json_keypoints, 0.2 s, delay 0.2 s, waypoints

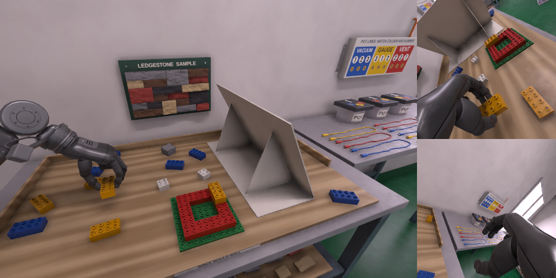R 450 -366 360, 49 -18 -85, 80 -30 52, 51, tips 15 14 124, 24 79 125, 7 80 125, -10 40 66, -21 39 60. L 531 288 93, 0 0 -100, -40 91 0, 27, tips 15 -25 124, 24 -67 125, 6 -66 126, -10 -40 62, -21 -40 56. Base. Camera 174 4 427, 88 4 -48, 4 -100 -1
{"right": {"points": [391.3, -345.2, 462.7, 421.9, -356.0, 341.8, 478.4, -377.0, 378.7], "thumb": [14.7, 14.1, 124.3], "index": [24.0, 79.3, 125.2], "middle": [6.8, 80.1, 125.4], "ring": [-9.8, 40.4, 65.8], "little": [-21.4, 38.7, 59.7]}, "left": {"points": [531.1, 288.3, 213.1, 521.8, 309.1, 93.1, 540.7, 266.5, 93.2], "thumb": [15.2, -25.0, 124.2], "index": [23.6, -66.9, 125.4], "middle": [5.9, -66.3, 125.8], "ring": [-9.7, -40.2, 61.7], "little": [-20.7, -39.6, 55.6]}, "base": [0.0, 0.0, 0.000]}

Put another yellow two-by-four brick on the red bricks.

{"right": {"points": [391.1, -345.9, 462.0, 422.0, -356.9, 341.2, 478.8, -377.5, 378.5], "thumb": [14.7, 14.2, 124.3], "index": [23.3, 79.6, 124.9], "middle": [6.8, 80.7, 125.3], "ring": [-9.8, 40.4, 65.2], "little": [-20.7, 38.8, 59.7]}, "left": {"points": [510.2, 116.5, 218.6, 503.8, 131.2, 98.6, 516.8, 102.5, 98.5], "thumb": [16.2, -41.0, 120.2], "index": [22.9, -59.7, 123.4], "middle": [6.0, -56.3, 121.8], "ring": [-10.0, -41.4, 56.8], "little": [-20.9, -39.8, 52.2]}, "base": [0.3, -0.4, 0.000]}
